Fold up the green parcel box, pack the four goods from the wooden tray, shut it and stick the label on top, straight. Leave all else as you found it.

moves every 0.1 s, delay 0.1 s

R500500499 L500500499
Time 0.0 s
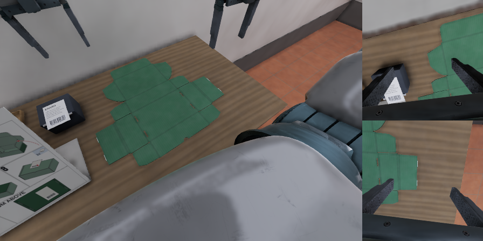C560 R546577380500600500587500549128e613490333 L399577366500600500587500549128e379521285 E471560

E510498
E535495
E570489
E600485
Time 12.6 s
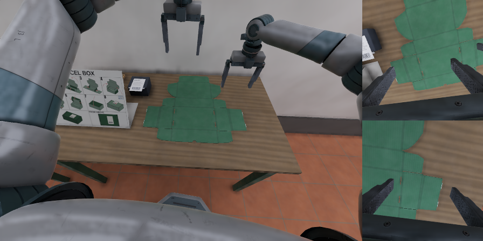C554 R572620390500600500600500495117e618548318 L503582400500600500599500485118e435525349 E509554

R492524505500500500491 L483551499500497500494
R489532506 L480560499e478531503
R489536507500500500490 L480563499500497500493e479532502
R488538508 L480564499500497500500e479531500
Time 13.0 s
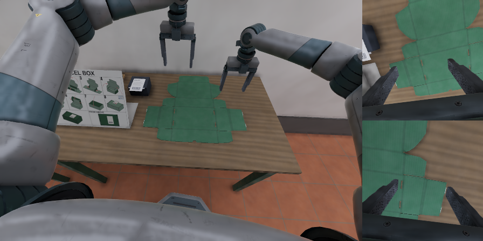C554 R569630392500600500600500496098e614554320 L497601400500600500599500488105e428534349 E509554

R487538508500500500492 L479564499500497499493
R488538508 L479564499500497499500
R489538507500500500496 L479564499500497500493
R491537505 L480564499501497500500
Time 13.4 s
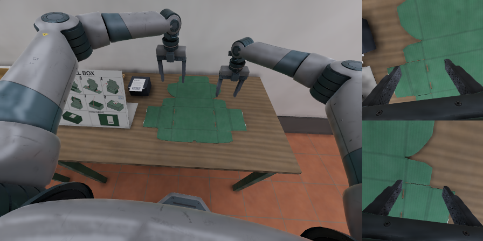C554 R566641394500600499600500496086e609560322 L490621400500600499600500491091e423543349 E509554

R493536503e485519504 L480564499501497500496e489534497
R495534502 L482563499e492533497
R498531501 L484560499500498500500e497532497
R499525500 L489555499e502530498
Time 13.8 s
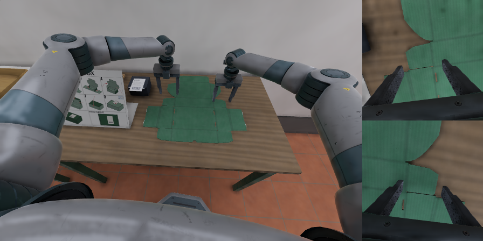C554 R563654396500600499600500495086e604567324 L484643400500600500600500495087e419555349 E509554

R500518500501500500500 L494548499
R500511499 L498535499
R500508499 L499522499
L500511499
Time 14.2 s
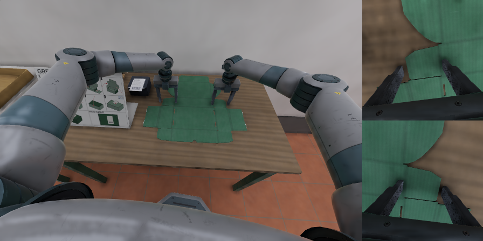C554 R563660396500600499600500496086e602571324 L481660400500600499600500495087e420566348 E509554

R500504499
hold
hold
R500503499500500500500 L501503499500500500500
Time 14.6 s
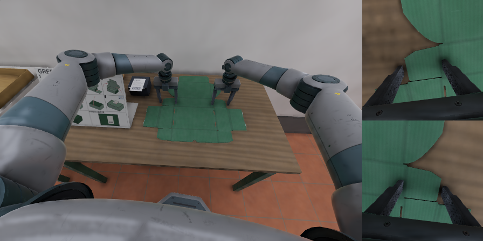C554 R563660397499600500600501496086e602571324 L482660400501600500600499495087e420566348 E509554

R501502499500500501500 L503503499500499499500
R504502498 L507503499
R510502498 L513502499
R520502498 L522502498
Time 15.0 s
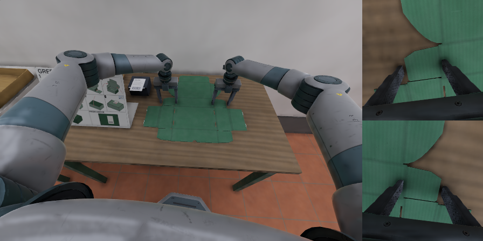C554 R564660396497600500600503496086e604571323 L483660400502600500600498496086e420567348 E509554

R530502498 L530502497
R537502497 L537502497
R540502497 L540502497e535503504
R539502497 L541502496e537502504
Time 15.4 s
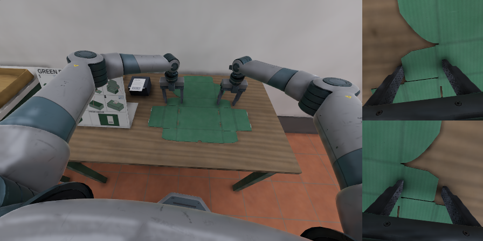C554 R573660396497600500600503496086e608572321 L492660400502600500600498496087e426568349 E509554

R537502497 L538502497e535502503
R530502497 L531502497
R521502498 L522502498
R512500499500500500500 L512501498500501499500
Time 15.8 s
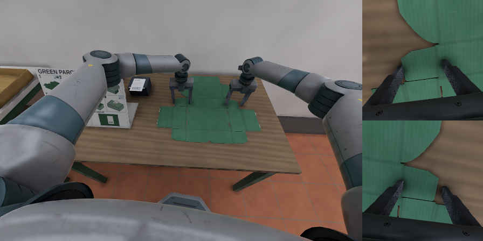C554 R585660395497600500600503496086e614571318 L504660399502600500600498496087e437568350 E509554

R506499499500500500500 L504500499500501498500
R502499499500500501500 L499499499
L498499499500500499500
hold
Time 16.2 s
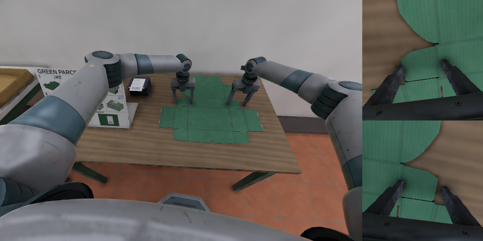C554 R587660395496600500600504496086e616571317 L506660399503600500600497495087e438568350 E509554

hold
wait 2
R498499500
L499499499
hold
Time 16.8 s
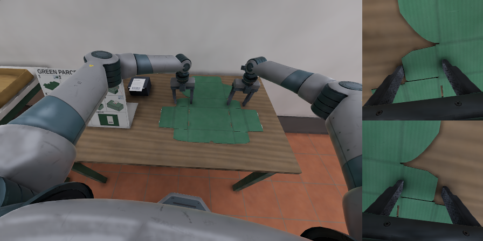C554 R587660395496600500600504496086e616571317 L505660399504600500600496496087e437568350 E509554

hold
R499500499
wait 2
R496499498500496501500 L496499498500504499500
R494498496500493502500 L493499498500507498500
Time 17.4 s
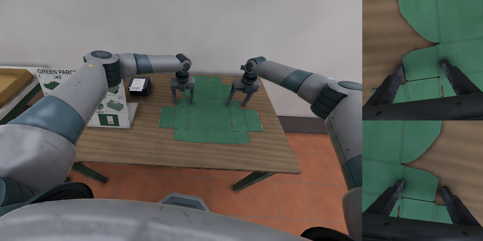C554 R586660395496600500600504497086e615571317 L505660399504600500600496495087e437568350 E509554

R494500496 L493500498500507498500
R496502497 L497503498
R497503499 L501503498
R496502500e495499503 L504502499
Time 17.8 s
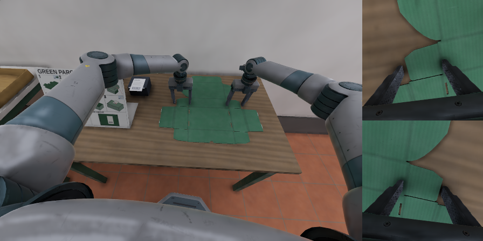C554 R585660395495600500600505502086e616572317 L503660398505600500599495489087e435569350 E509554

R494502500 L506502499
R492501500502499500500 L507501499502500500500
R493497500508500500500 L506497499508500499500
R495492500515501500500 L505492499515499498500
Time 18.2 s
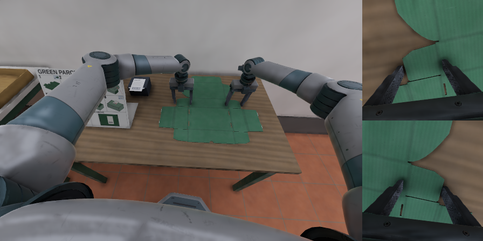C554 R584660395496600501600504502087e615571317 L505660398504600501599496489087e436569350 E509554

R496487500521503501500 L504486500521497498500
R493482500522505501500 L506481500521495497500e481484500
R491479503515509503500 L508479501515491496500e491485501
R488477505506511504500 L511477504506489495500
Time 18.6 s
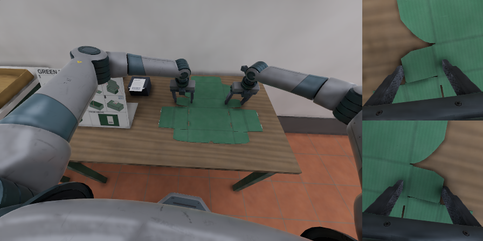C554 R583656395497597524600503498087e627569310 L506656399505597523600497492088e429565350 E509554

R483476504496505506500 L515477501495494495500
R477476500489497507500 L521475498488502494497
R471477499484493511500 L528476495483506491500
R466479500483494515491 L534478495482506486493
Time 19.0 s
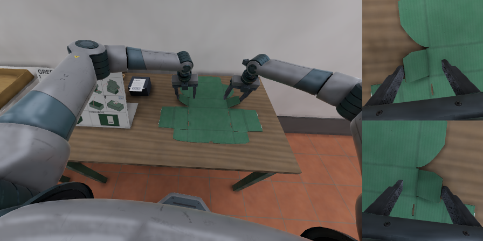C554 R578648396493598520599508493087e627566311 L511647399508598519600492497085e430560351 E509554

R466484501485496519500e474503517 L534485497484504483500
R466491500490497521484 L533492498488503480483
R468502500495498520500 L531503497493502480500
R471513500498499517483 L528513497497501482484e497527495
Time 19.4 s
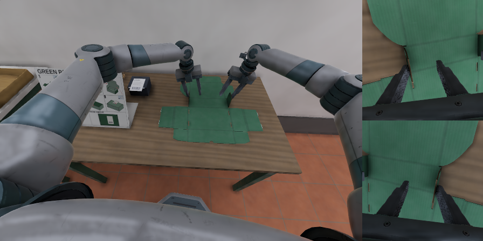C554 R565643396468595502595532496062e618567316 L524643398531595499595469495062e434566350 E509554

R476524500500500512500 L523524498499500487500e502525495
R483530500500500507500 L516530499500500492500e508524496
R492531499 L508531499
R499526499 L501526499
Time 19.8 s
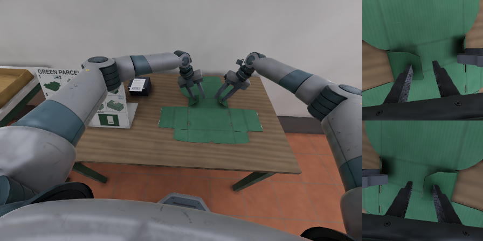C554 R558652396458591501591542496045e614576317 L530652398542591498591458495046e436574349 E509554

R502517499 L497516499
R502508499501501500500 L497507499
R503498499 L496498499
R506492499500500499505 L494492499500500501505
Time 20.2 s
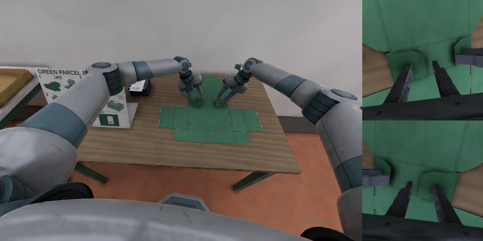C554 R559655397458591502590542496045e614578316 L530655398543590498590457495045e435577348 E509554

R513481499499500495500 L486481500500500505500
R519471497499500490522 L480471499500500510517
R525472489500500485500 L473472492501500515500
R529479479499500483510e519470495 L469479483501500518510
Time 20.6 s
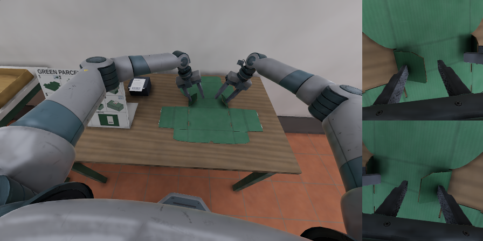C554 R564648395467594501594534495067e617572316 L524648397534594498594466495067e433569349 E509554

R530490463499500482500 L467490467501500518500e491472504
R527497451499500484504 L468497454500500517504e485476501
R522502441499499487500 L471502443500501514500
R517503437499498491500 L475504439500502510500
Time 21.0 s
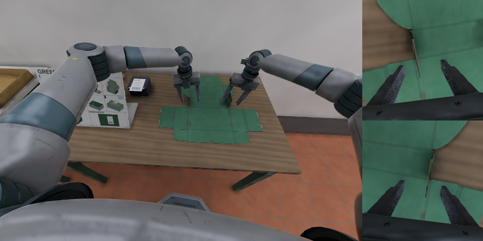C554 R573646383484599501599516495081e625565312 L514646386516599500599484495081e429562350 E509554

R514504435499497494500 L478505438500502506500
R511504435499497496503 L480505437500503504503e478497496
R510505435499497497500 L482505436500503503500e481498496
R509506436499497498500 L484506436499503503500e486499497
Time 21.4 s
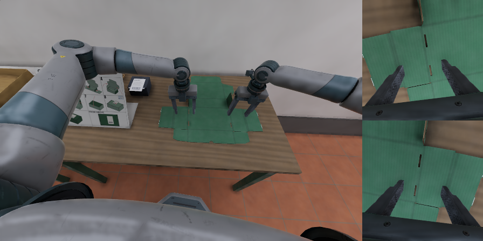C554 R578647362492600501600508498084e638563301 L507647365509600501599491493084e421559349 E509554

R509510437499497499500e527499467 L484510438499503503500
R509515442499497499500e522504470 L485515443499503502500
R506519458499498499500 L489520459
R503521475 L493522476
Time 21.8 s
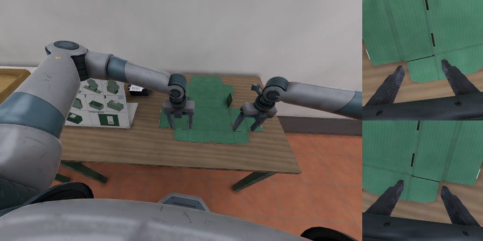C554 R582651341494600501600506501084e648563289 L502651345506600501599494489084e416560348 E509554

R501516490 L497516490
R500509497
L500502498
hold
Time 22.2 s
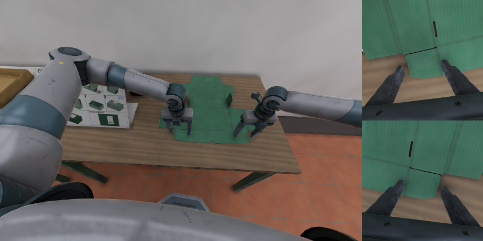C554 R582656337494600500600506502084e650566286 L500656341506600500599494489084e416564347 E509554

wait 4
R500500499 L500500500
hold
hold
L500500499
hold
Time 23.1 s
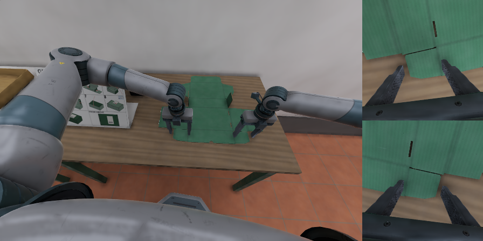C554 R582656337494600500600506502084e650566286 L501656341506600500599494489084e416564347 E509554

hold
R499507500 L499508499
R499513500500499500500 L499514498
R498515500 L499516498
R498511500 L500511499
R497506499 L502506499
